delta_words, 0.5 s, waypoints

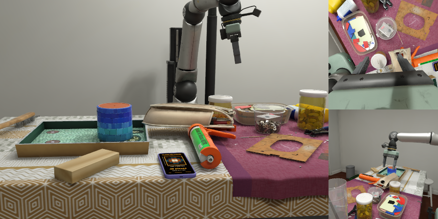R 259 59 1219, 19 98 -3, -20 1 -98, 82. Base. Camera 1070, 0 19 98, 100 0 0

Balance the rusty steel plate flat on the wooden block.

R right 83 down 88 near 151 tipnear 6 ccw 2 tipright 27
